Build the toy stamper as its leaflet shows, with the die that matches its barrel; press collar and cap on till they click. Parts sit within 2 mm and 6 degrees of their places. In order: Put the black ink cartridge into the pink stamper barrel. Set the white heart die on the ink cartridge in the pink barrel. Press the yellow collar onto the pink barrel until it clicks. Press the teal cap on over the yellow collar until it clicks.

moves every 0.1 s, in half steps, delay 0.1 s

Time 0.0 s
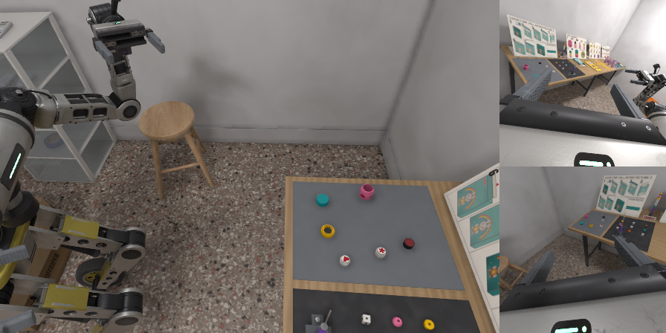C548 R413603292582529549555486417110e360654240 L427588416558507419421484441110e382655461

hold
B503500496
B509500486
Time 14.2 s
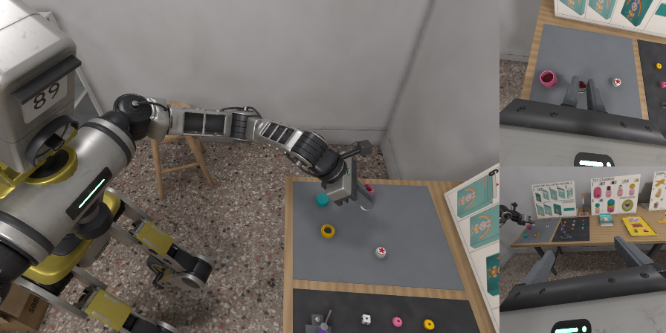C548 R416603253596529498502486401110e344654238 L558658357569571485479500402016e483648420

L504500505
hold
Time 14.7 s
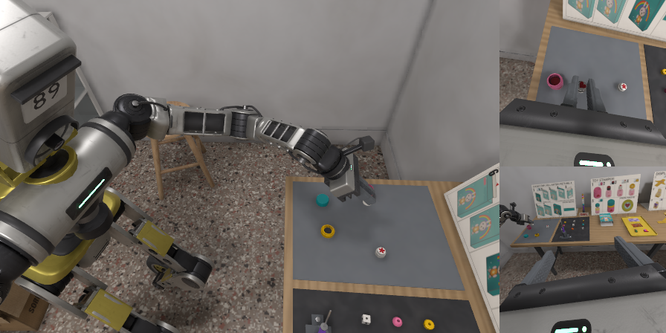C548 R416603253596529498502486401110e344654238 L560658359569571487482500402016e483647421

L516502547
L519502557
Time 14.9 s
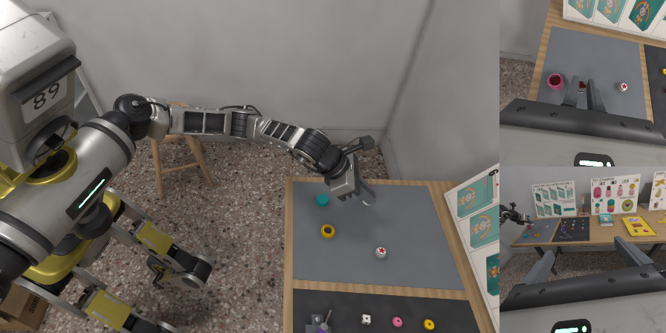C548 R416603253596529498502487401110e344654238 L560658361569571487482500402016e482647422

L518502548
L512506535
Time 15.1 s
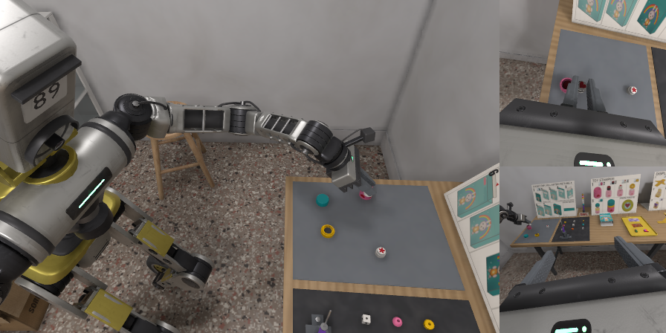C548 R416603254596529498502486401110e344654238 L562658368569571487481500402016e481647426

L506508519
L502508508
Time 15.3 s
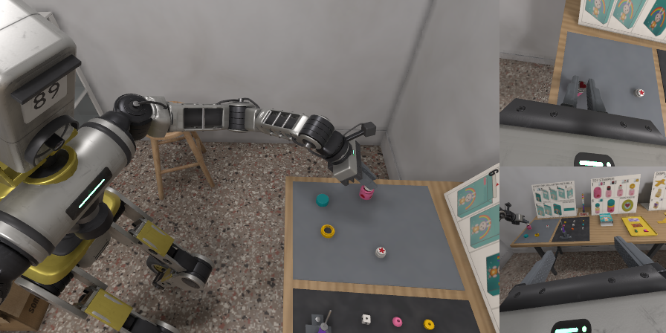C548 R416603253596529498502486401110e344654238 L564659372569571487481500402016e480646428

L501510503
L500512500
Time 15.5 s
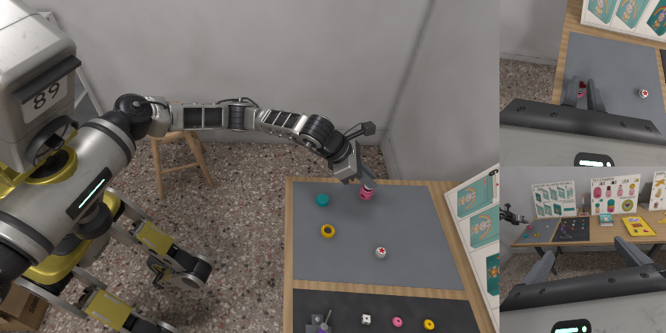C548 R416603253596529498502486401110e344654238 L564660373569571487481500402016e480647429

L500512500
L500512500
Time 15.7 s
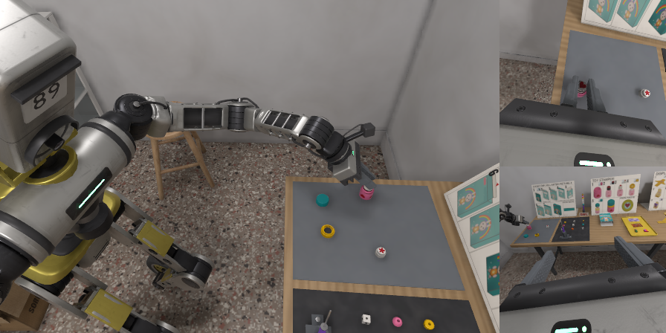C548 R416603253596529498502486401110e344654238 L564661373569571487481500402016e479647429

L500512500
L500508500
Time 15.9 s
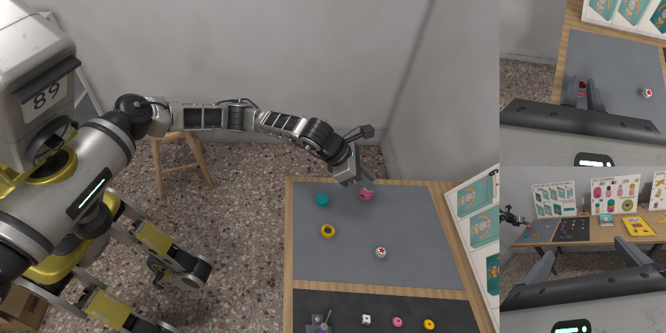C548 R416603253596529498502486401110e344654238 L564662373569571487481500402016e479648429

hold
hold
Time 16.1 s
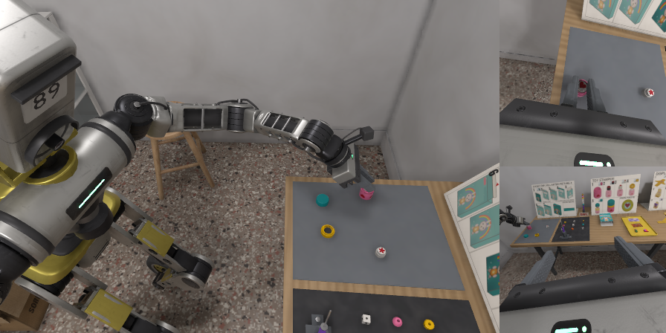C548 R416603253596529498502486401110e344654238 L564663373569571487481500402016e479648429

L500500500500500500518
hold
